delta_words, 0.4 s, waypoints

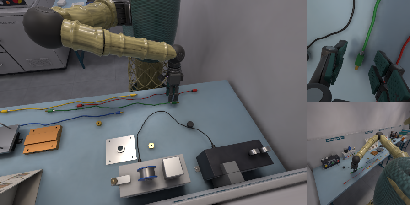R 121 626 483, 3 95 -32, -11 32 94, 50. Base. Camera 692, 3 82 57, 100 -3 0

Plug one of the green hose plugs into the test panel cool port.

R right 1 down 44 near 7 cw 1 close 28 B500500500
